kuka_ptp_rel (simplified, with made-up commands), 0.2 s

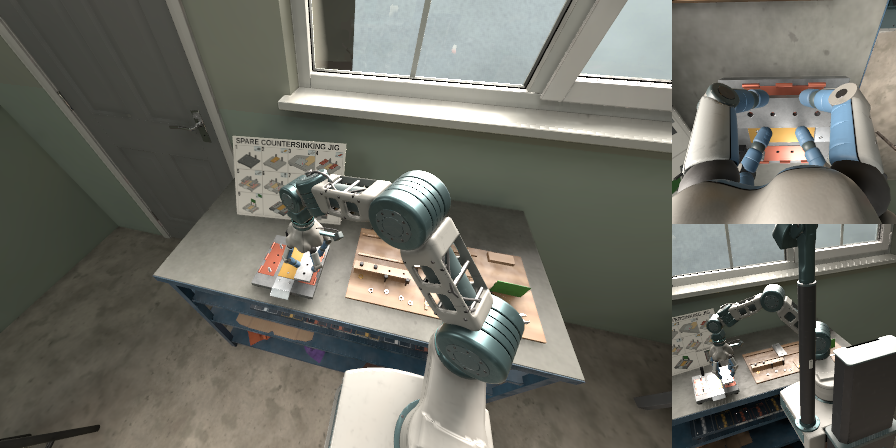R joints 10 -72 37 84 -1 59 -71, 428 371 77, -1 0 -100, -69 72 0, 58, tips 0 -40 157, 40 0 158, 0 37 158, -38 0 157. Torso joints 577. Base. Camera 17 182 728, 65 16 -74, 24 -97 0

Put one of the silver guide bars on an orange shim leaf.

PTP_REL {A1 0.03, A2 -0.04, A3 0.46, A4 0.18, A5 -0.02, A6 -0.63, A7 0.02}
GRIP(43.3)
